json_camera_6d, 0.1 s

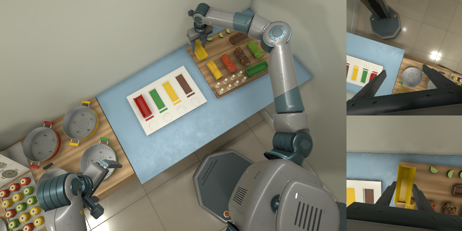R 148 -404 1119, 6 26 96, 91 -42 5, 57. L -240 240 679, 7 26 96, -55 82 -18, 128. Base. Camera 1086, -7 -25 -96
{"right": {"position": [0.148, -0.404, 1.119], "rotation": [-0.414, -0.873, 0.257, 0.908, -0.415, 0.054], "gripper": 0.057}, "left": {"position": [-0.240, 0.240, 0.679], "rotation": [0.835, 0.514, -0.197, -0.546, 0.818, -0.179], "gripper": 0.128}, "base": [0.000, 0.000, 0.000]}

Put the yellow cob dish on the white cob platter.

{"right": {"position": [0.111, -0.367, 1.069], "rotation": [-0.430, -0.866, 0.254, 0.900, -0.432, 0.051], "gripper": 0.046}, "left": {"position": [-0.240, 0.240, 0.679], "rotation": [0.835, 0.514, -0.196, -0.546, 0.819, -0.178], "gripper": 0.128}, "base": [0.000, 0.000, 0.000]}
